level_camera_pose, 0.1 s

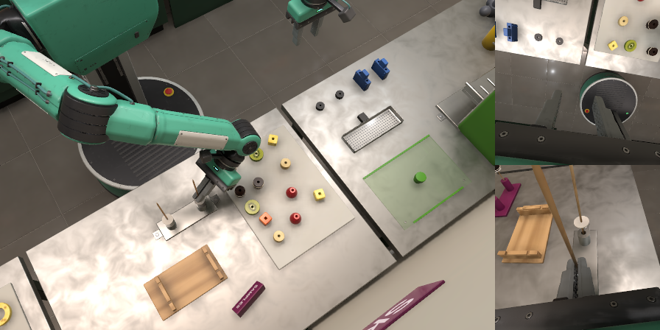R -110 1052 348, -56 64 -53, -69 0 73, 3. L 158 813 688, -1 100 0, -84 0 -55, 45. Base. Camera 1936, 2 92 39, 100 -2 0
R472763337444564447431500573003 L540703422499600500416500445045 B500500500

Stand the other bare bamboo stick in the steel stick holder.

R473763337444564447431500573030
